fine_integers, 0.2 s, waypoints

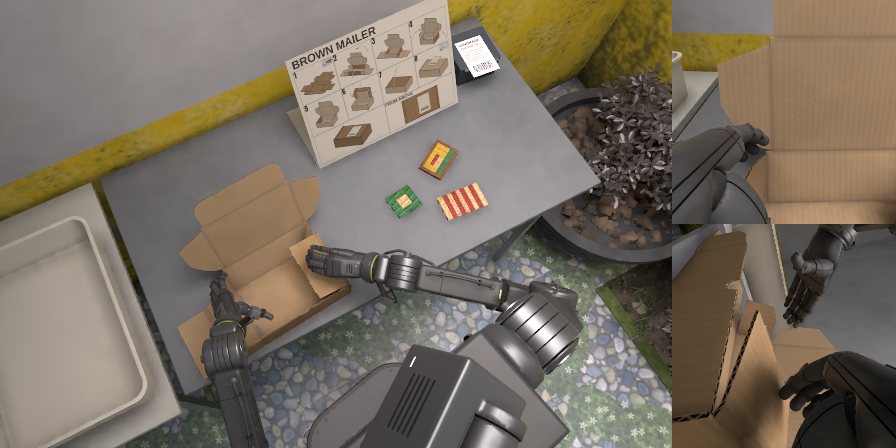R 447 -107 869, 67 -1 -74, 40 85 35, 59, tips 13 4 104, 18 77 105, 3 75 105, -11 75 102, -23 75 92. L 479 75 895, 3 -62 -78, -97 -19 12, 81, tips 13 31 89, 18 -110 90, 3 -111 90, -10 -111 87, -26 -105 69. Base. Camera 145 100 2050, 28 -22 -93, -62 -78 0
44711,-10685,86878,6668,23225,2393,5929,1286,389,10419,1802,7654,10536,320,7502,10526,-1061,7525,10247,-2313,7496,9172,47929,7529,89460,20208,-15909,5836,8060,1285,3117,8873,1775,-11007,8994,305,-11061,9042,-1050,-11075,8749,-2592,-10544,6944,0,0,0

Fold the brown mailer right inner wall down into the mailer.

44616,-10922,86307,6613,23340,2187,4303,1275,352,10389,1904,6029,10440,324,7489,10524,-1062,7507,10247,-2342,7619,9127,48399,7975,87330,20215,-15924,5837,8060,1280,3106,8907,1771,-11022,8983,301,-11067,9035,-1055,-11063,8819,-2588,-10578,6963,9,-49,-2
